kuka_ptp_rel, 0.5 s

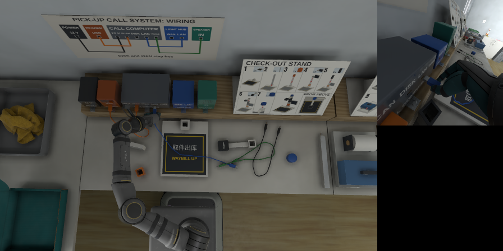R joints -70 72 -75 68 23 65 116, 590 182 138, 49 1 -87, 4 -100 1, 4, tips 15 28 105, 13 51 105, 6 37 53. Torso joints 520. Base. Camera 272 22 1314, 22 0 -98, 1 -100 0

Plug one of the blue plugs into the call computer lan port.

PTP_REL {A1 2.42, A2 0.68, A3 0.54, A4 -3.41, A5 0.05, A6 0.82, A7 -0.17}
GRIP(0.0)
SET_thumb({thumb_x -1.2, thumb_y -0.8, thumb_z 0.5})
